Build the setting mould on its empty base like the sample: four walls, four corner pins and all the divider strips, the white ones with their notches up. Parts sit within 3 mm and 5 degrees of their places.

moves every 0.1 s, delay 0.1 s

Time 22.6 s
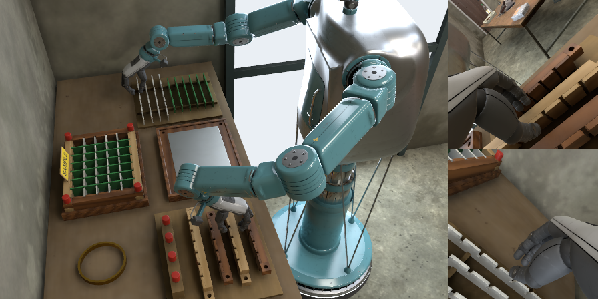C543 R421748596500600500402500478012t515533624i521560625m504560625e516696613 L508752442501600499402501479032t515477624i521430625m504429625e543676421

L500509500
hold
L500500500
Lt501497500i500502500m500503500e498496500
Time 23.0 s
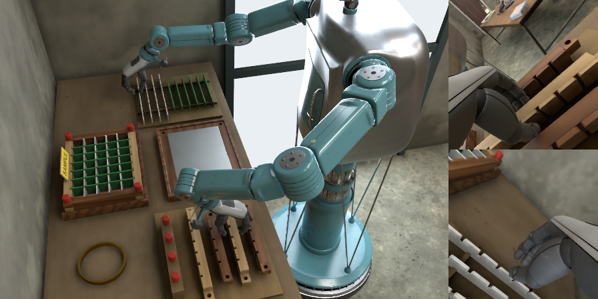C543 R422748596500600500403500478012t515533624i521560625m504560625e516696613 L508754442501600499402500479032t515477624i521430625m504429625e542677422

Lt501495500i500504500m500505500
Lt500495500i500504500m500505500
Lt500495500i500504500m500505500
Lt500496500i500504500m500506500
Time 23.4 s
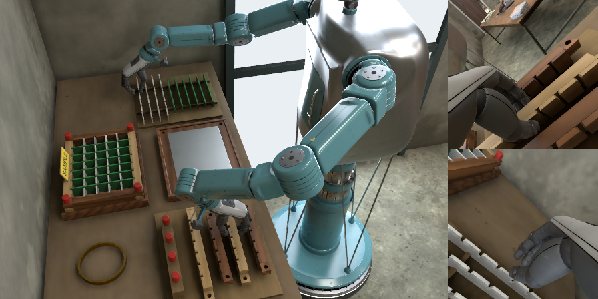C543 R422748596500600500403500478012t515533624i521560625m504560625e516696613 L508754442500600499402500479023t515472624i521434625m504434626e542676422

Lt500501500i500504500m500501500
Lt500497499i500501500m500502499
Lt501490497i500504498m500503498
Lt502483495i500507497m500505498
Lt502482495i500509497m501506498
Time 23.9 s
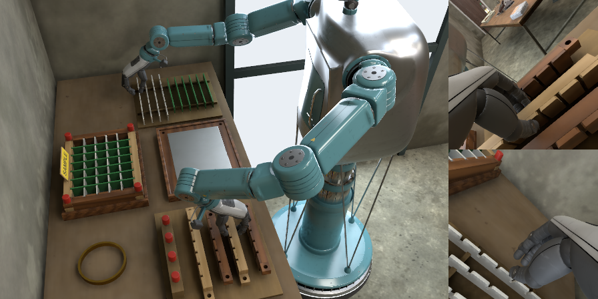C543 R422748596500600500403500478012t515533624i521560625m504560625e516696613 L508754442500600499402500479021t515472624i521436625m504436625e542676422

L500498500
L500489500
L500477501t501485495i499510497
L498464503
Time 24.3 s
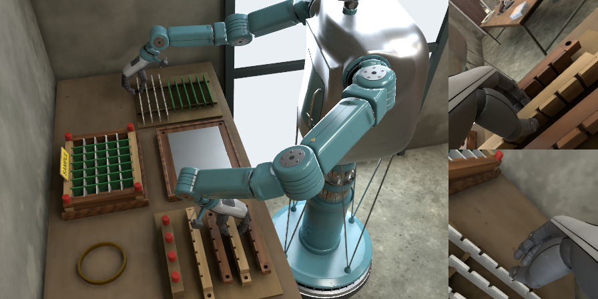C543 R421748596500600500403500478012t515533624i521560625m504560625e516696613 L508751442501600499402500479019t516470624i521436625m505436626e543674421

L496456506
L489463515500494500500
L484476524500488500500
L483488525500484501500e490496509
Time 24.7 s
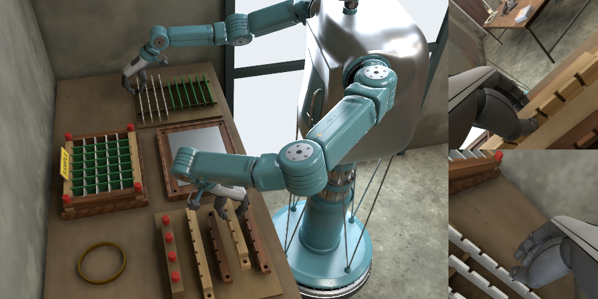C543 R422748596500600500403500478012t515533624i521560625m504560625e516696613 L506737445500600499403500476019t516470624i521436625m505436626e543669420

L487495520500481501500e494497505
L490499515500480501500
L491500513500481501500
L491500513500481501500
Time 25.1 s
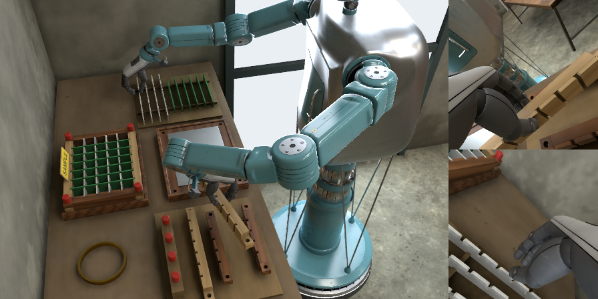C543 R422748596500600500403500478012t515533624i521560625m504560625e516696613 L499734454499600499414499449019t516470624i521436625m505436626e540669422

L491500514500480501500
L491500513499480501500
L491500513499481501500
L491499513500481502500
